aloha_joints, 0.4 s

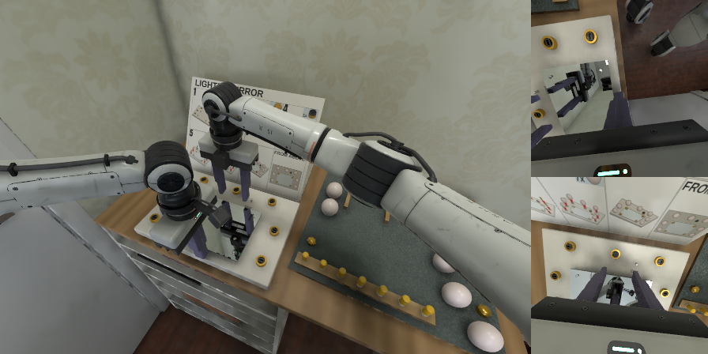R joints 75 0 -68 53 -115 97 81, 565 -8 893, 1 2 -100, -54 -84 -2, 60. L joints 88 27 -99 105 85 -81 136, 417 82 870, 1 2 -100, -84 54 0, 0. Torso joints 370. Base. Head -11 44. Camera 151 -15 1343, 71 -14 -70, -19 -98 0
[1.531, 0.466, -1.733, 1.824, 1.476, -1.422, 2.376, 0.00, 1.305, 0.004, -1.184, 0.934, -2.012, 1.686, 1.414, 0.47, 0.370, 0.000, 0.000, 0.000, -0.191, 0.769]

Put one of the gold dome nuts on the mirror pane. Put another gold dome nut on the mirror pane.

[1.585, 0.471, -1.713, 1.839, 1.532, -1.454, 2.377, 0.25, 1.349, 0.113, -1.157, 1.071, -1.949, 1.775, 1.293, 0.23, 0.369, 0.000, 0.000, 0.000, -0.190, 0.769]
